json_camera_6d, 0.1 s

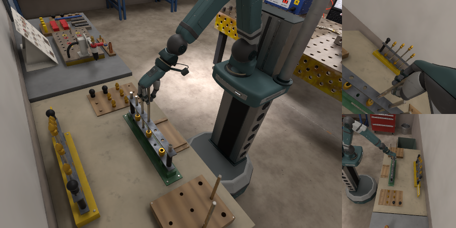R -89 -57 872, -10 75 65, -86 26 -43, 2, tips 14 36 125, 25 54 126, 6 52 126. Base. Camera 837, 5 -72 -69
{"arm": {"position": [-0.089, -0.057, 0.872], "rotation": [0.492, 0.607, -0.624, -0.864, 0.256, -0.433], "gripper": 0.002, "thumb": [0.014, 0.036, 0.125], "index": [0.025, 0.054, 0.126], "middle": [0.006, 0.052, 0.126]}, "base": [0.000, 0.000, 0.000]}

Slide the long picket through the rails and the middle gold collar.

{"arm": {"position": [-0.090, -0.055, 0.874], "rotation": [0.493, 0.606, -0.624, -0.864, 0.257, -0.433], "gripper": 0.000, "thumb": [0.014, 0.043, 0.122], "index": [0.023, 0.050, 0.125], "middle": [0.006, 0.048, 0.124]}, "base": [0.000, 0.000, 0.000]}
